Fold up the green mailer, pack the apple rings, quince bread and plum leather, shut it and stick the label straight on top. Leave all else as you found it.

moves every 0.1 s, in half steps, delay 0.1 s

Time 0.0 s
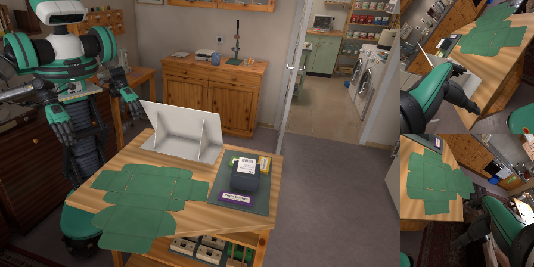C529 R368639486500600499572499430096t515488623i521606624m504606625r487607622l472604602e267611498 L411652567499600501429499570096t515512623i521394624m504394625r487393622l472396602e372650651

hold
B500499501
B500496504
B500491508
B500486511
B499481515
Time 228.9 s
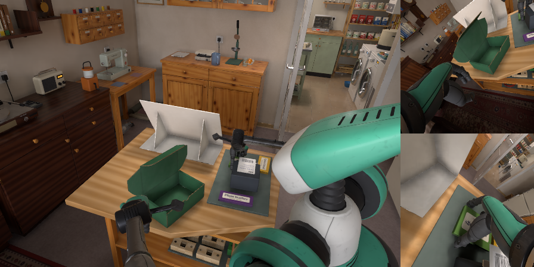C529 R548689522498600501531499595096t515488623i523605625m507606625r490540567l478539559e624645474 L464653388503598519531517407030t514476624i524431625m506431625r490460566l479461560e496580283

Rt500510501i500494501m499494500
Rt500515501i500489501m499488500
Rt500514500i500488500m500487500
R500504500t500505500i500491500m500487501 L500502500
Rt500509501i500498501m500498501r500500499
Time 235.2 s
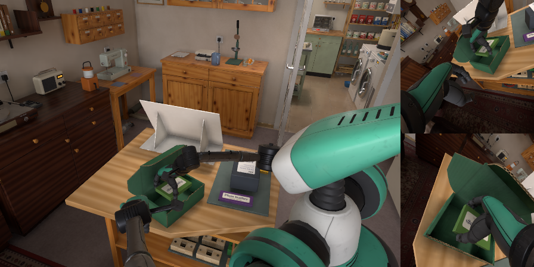C529 R474673443500600500422500562078t515502624i524596626m506596625r489543556l478542551e571643460 L464653388503598519531517407030t514476624i524431625m506431625r490460566l479461560e496580283

R497556503
R497566503
R497570503e508520497
R497556503e506512500
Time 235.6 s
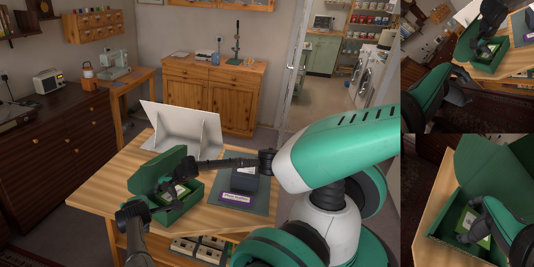C529 R473683444500600500422500563078t515502624i524596626m506596625r489543556l478542551e572647459 L464653388503598519531517407030t514476624i524431625m506431625r490460566l479461560e496580283

R499538501
R500522500
R500512500
hold
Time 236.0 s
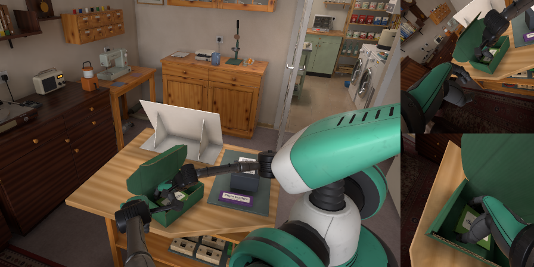C529 R473691444500600500422500563078t515502624i524596626m506596625r489543556l478542551e572650459 L464653388503598519531517406030t514476624i524431625m506431625r490460566l479461560e497580283

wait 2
R501502499t501514500i499492501m500494500
Rt500501500i500499500m500499500
Rt500499500i500501500m500501500
Rt500499500i500502500m500502500
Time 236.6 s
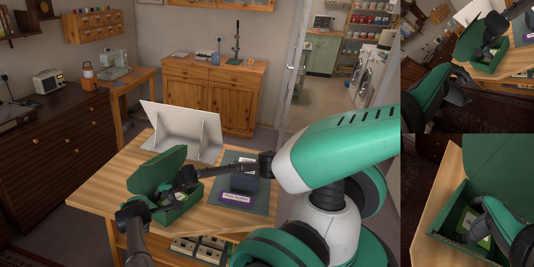C529 R473691444500600500422500563081t515500624i524597625m506596625r489543556l478542551e572650459 L464653388503598519531517406030t514476624i524431625m506431625r490460566l479461560e497580283

Rt500499500i500502500m500502500
Rt500499500i500502500m500503500
Rt500493500i500502501m500505500r500499502l501498502
Rt500494500i500503500r500498506l500499503
